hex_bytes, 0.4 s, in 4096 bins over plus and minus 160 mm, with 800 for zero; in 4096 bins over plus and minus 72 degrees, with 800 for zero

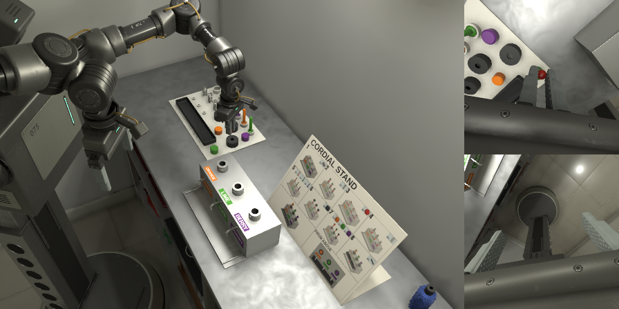R -247 661 608, 0 100 0, -21 0 -98, 110. L -5 1016 1105, 0 100 0, -50 0 -87, 12. Base. Camera 1171, 0 72 69, 100 0 0

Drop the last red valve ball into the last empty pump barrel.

800800800800800800000A2EC2D75D7FB8068DBFFA800800800
